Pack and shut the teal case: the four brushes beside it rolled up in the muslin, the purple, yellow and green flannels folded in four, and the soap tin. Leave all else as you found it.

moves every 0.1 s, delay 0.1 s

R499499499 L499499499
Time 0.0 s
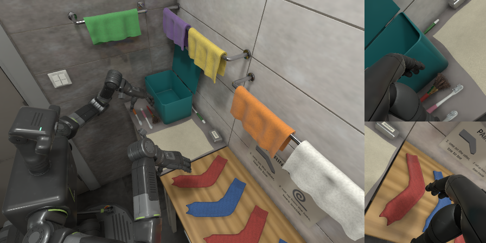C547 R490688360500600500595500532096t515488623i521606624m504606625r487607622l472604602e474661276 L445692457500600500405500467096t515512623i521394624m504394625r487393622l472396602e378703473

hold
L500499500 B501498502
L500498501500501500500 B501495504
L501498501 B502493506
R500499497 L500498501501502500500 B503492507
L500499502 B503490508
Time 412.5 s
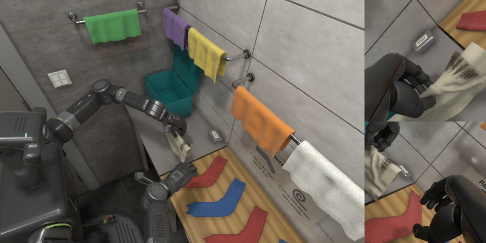C547 R501694356526591533557458571035t515522624i521572625m504572625r487573622l472575609e483645245 L494701416495600502406497466011t516467625i522439627m503442625r487446621l473447609e405658447

hold
Li498518494
hold
Ll500501500
Lm500507497
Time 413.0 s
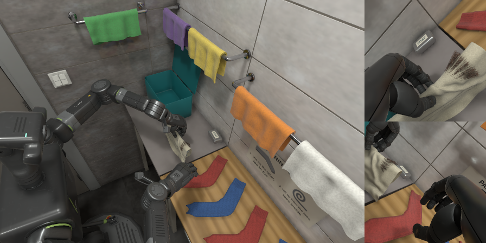C547 R501694356526591533557458571035t515522624i521572625m504572625r487573622l472575609e483645245 L494701416495600502406497466011t516467625i523439627m504442625r487446621l473447609e405658447

hold
hold
L499492499
L498485499500500499500
L498477499500500498500t502473490
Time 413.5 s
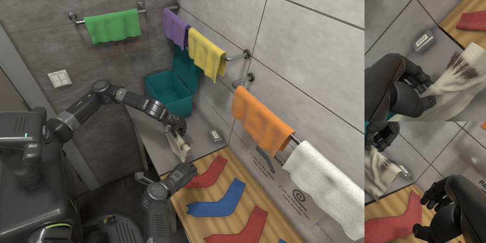C547 R501694356526591533557458571035t515522624i521572625m504572625r487573622l472575609e483645245 L494699416496600502406497466011t516467625i523440627m504443625r487446621l473448609e405657447

L497472500501500498500i497519493
L497468500501500498500
L497468499501500498500
L497468499500500498500
L497467499500500498500e499484497
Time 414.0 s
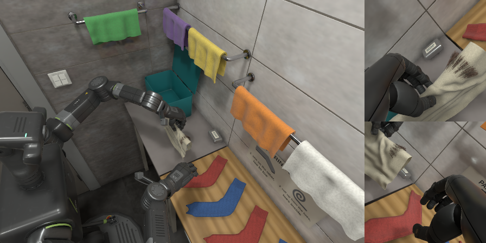C547 R501694356526591533557458571035t515522624i521572625m504572625r487573622l472575609e483645245 L493686416499600504406500466011t516467625i521439627m504443625r487447620l473448609e404651446

L497468501501499498500
L497468502501500497500
L497469505501500498500
L496469507501499498500
L496469508501499498500
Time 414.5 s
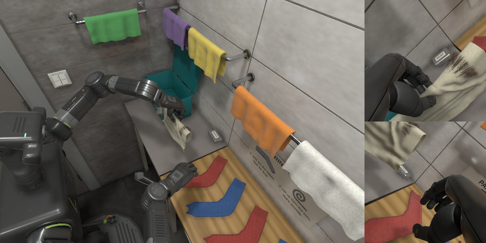C547 R501694356526591533557458571035t515522624i521572625m504572625r487573622l472575609e483645245 L493670417503600505406504465011t516467625i521439627m504443625r487447620l473448609e402644445

L496470508501499498500
L496470509501499498500
L496472509501500498500e496489498
L495478514500500498500e492491501
L493485519
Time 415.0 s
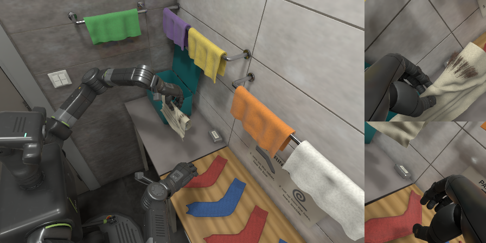C547 R501694356526591533557458571035t515522624i521572625m504572625r487573622l472575609e483645245 L491656422506600506407508464011t516467625i521439627m504443625r487447620l473448609e400639445

L491491525
L491496528
L491499530500499499500
L491499529
L490498529
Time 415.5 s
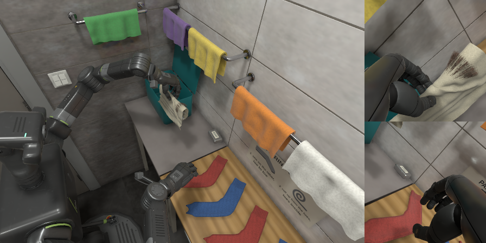C547 R501694356526591533557458571035t515522624i521572625m504572625r487573622l472575609e483645245 L488653435507600506407509463011t516467625i521439627m504443625r487447620l473448609e394641449

L490498529501500500500
L490498529
L491498528e488503505
L491498529e489501504
L491499529
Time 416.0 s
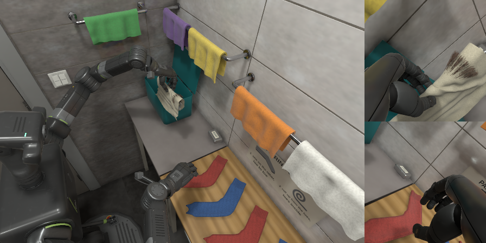C547 R501693356526591533557458571035t515522624i521572625m504572625r487573622l472575609e483644245 L483653450507600507407509463010t516467625i521439627m504443625r487447620l473448609e388643452

L491499529500499499500
L491497529
L490498529
L490498529
L491498528
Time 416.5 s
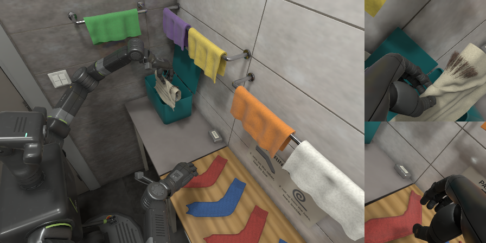C547 R501693356526591533557458571035t515522624i521572625m504572625r487573622l472575609e483645245 L479653466508599506408510463010t516467625i521439627m504443625r487447620l473448609e384645454

L492499528
L493501528
L494502528e498500500
L496504528
L497505528
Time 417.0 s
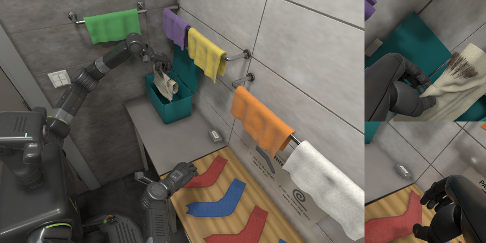C547 R501693356526591533557458571035t515522624i521572625m504572625r487573622l472575609e483645245 L476654481508599506408510463010t516467625i521439627m504443625r487447620l473448609e383646454

L498508527
L498508526
L499507522
L499503516
L499500508
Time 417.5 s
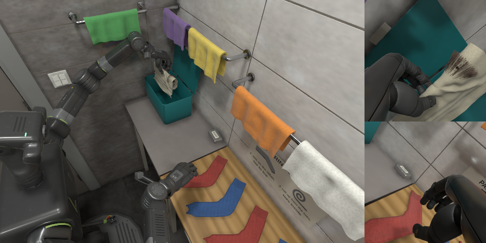C547 R501694356526591533557458571035t515522624i521572625m504572625r487573622l472575609e483645245 L476658494508599506408510463010t516467625i521439627m504443625r487447620l473448609e387647453

hold
hold
hold
hold
hold
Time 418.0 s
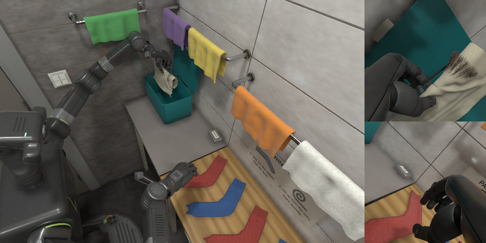C547 R501693356526591533557458571035t515522624i521572625m504572625r487573622l472575609e483645245 L476659496508599507408510463010t516467625i521439627m504443625r487447620l473448609e387647453

hold
L499498497
hold
hold
hold
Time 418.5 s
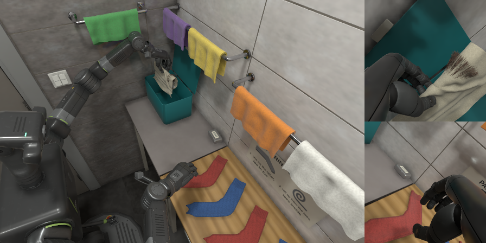C547 R501694356526591533557458571035t515522624i521572625m504572625r487573622l472575609e483645245 L475659495508599507408510462010t516467625i521439627m504443625r487447620l473448609e386647453

hold
hold
hold
hold
hold
hold
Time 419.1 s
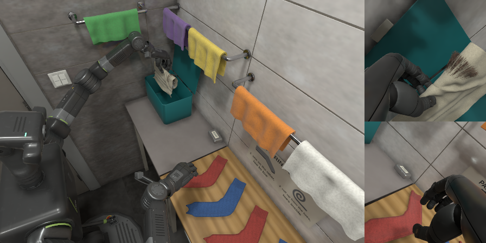C547 R501694356526591533557458571035t515522624i521572625m504572625r487573622l472575609e483645245 L476659495508599507408510462010t516467625i521439627m504443625r487447620l473448609e386647453

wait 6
L502503500501500499500
L504509502
L507517504501500499500
L509522505501500498500
L511525506501500497500
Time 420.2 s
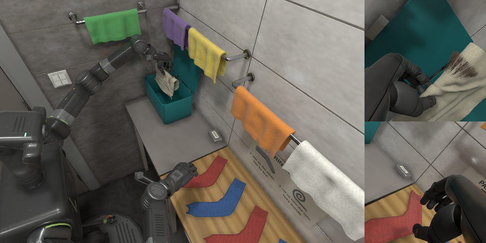C547 R501694356526591533557458571035t515522624i521572625m504572625r487573622l472575609e483645245 L479665497510599508408512463010t516467625i521439627m504443625r487447620l473448609e387651454

L510525506
L510524506501500498500
L510524505501500498500e504509500
L508523504501500498500
L506521503501500498500
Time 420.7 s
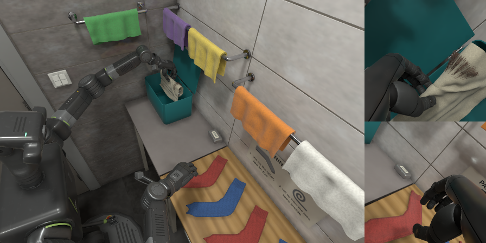C547 R501694356526591533557458571035t515522624i521572625m504572625r487573622l472575609e483645245 L484678500513599509408516463010t516467625i521439627m504443625r487447620l473448609e389656454

L505521502
L505521502
L505521502501500499500
L504520501
L502517500
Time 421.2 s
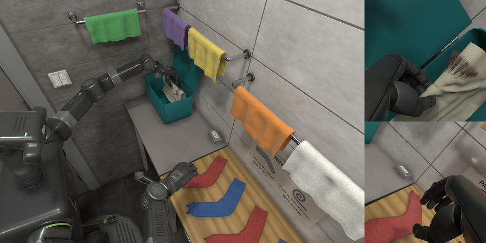C547 R501694356526591533557458571035t515522624i521572625m504572625r487573622l472575609e483645245 L487690502515598510409517463010t516467625i521440627m504443625r487447620l473448609e389662455

L500514499
L499512499
L499512499
L497510498499500502500
L495508496498500504500
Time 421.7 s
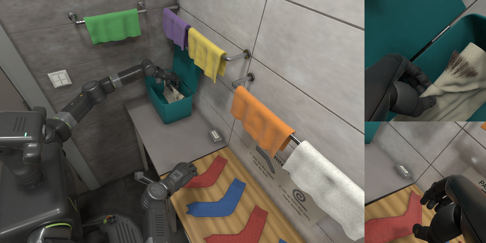C547 R501694356526591533557458571035t515522624i521572625m504572625r487573622l472575609e483645245 L487697502514599510409517463010t516467625i521440627m504443625r487447620l473448609e389665455

L494507495498500505500
L494507495498500506500
L493507495497500506500
L493506496497499506500
L493507496498499506500
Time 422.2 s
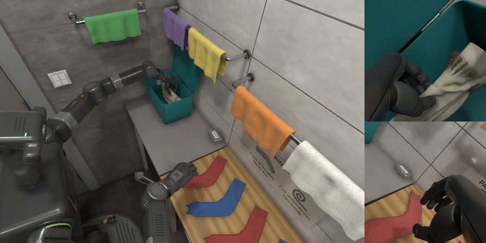C547 R501694356526591533557458571035t515522624i521572625m504572625r487573622l472575609e483645245 L483702500504600505408506462010t516467625i521439627m504443625r487447620l473448609e390665454

L494507495498500507500
L494507495497500507500
L494507496497500507500
L493507496497500507500
L494507496497500507500
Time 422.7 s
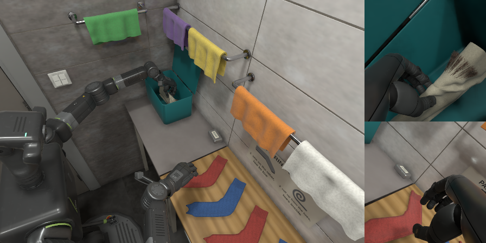C547 R501694356526591533557458571035t515522624i521572625m504572625r487573622l472575609e483645245 L480706499492600500408493462010t516467625i521439627m504443625r487447620l473448609e393665453

L494507496497500507500
L494508496498499507500
L495506496498499505500
L496504497499500504500
hold
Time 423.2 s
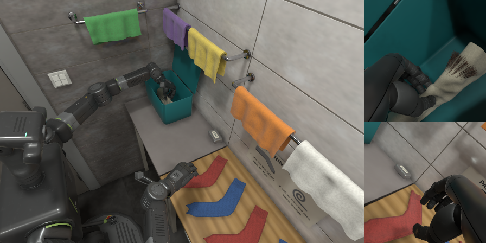C547 R501694356526591533557458571035t515522624i521572625m504572625r487573622l472575609e483645245 L477710497482598496409482462010t516467625i521439627m504443625r487447620l473448609e397665452

L499499498500500501500
hold
hold
L499499499
hold
